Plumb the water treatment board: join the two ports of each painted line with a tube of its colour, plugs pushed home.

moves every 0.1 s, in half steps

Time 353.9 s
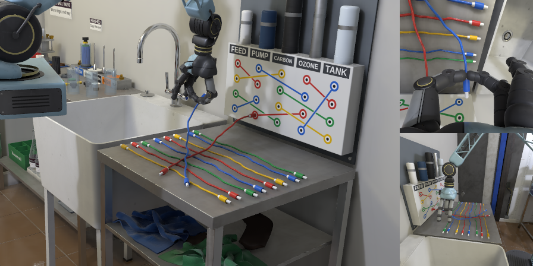C518 R510620695496599513431488572000t500489658i530596676m500509661r470596676e469470617

R587540566501508502500
R577534556501504502500i500499500r500499500
R564532546502502501500m500466472
R545528536502502499500
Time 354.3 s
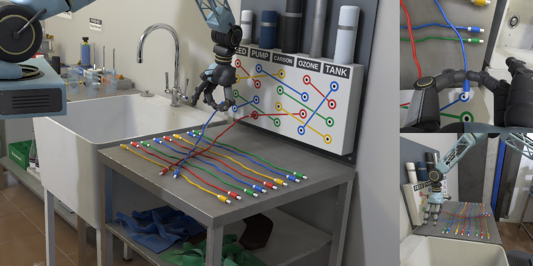C518 R526629707494599512435487575000t500489659i530594676m500509661r470594676e479488625

R534524527
R519514514
R507504504
hold
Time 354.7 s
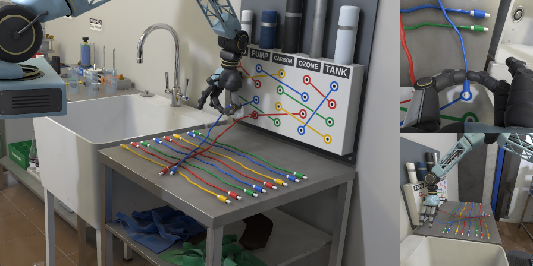C518 R531633711494599513435486575000t500489659i530594676m500509661r470594676e481494627

hold
R501518504e498512512
R503534509
R511528514
